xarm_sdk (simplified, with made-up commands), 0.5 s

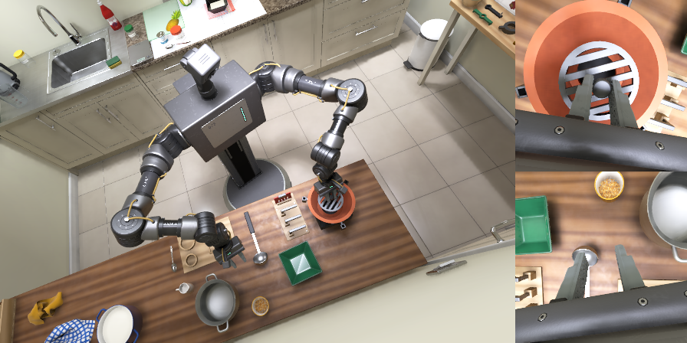R 579 -299 238, 42 -4 -91, -7 -100 1, 36. L 588 182 197, 30 -4 -95, -14 -99 0, 21. Base. Camera 833 -136 1348, -43 11 -89, 56 81 -18
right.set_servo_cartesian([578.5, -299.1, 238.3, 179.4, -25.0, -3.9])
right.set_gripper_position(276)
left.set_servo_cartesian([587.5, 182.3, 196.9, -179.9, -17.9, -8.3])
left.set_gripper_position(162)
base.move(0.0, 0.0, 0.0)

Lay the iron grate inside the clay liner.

right.set_servo_cartesian([577.9, -299.3, 238.5, 179.4, -25.0, -3.9])
left.set_servo_cartesian([589.9, 183.5, 187.4, -179.8, -18.0, -8.3])
left.set_gripper_position(0)
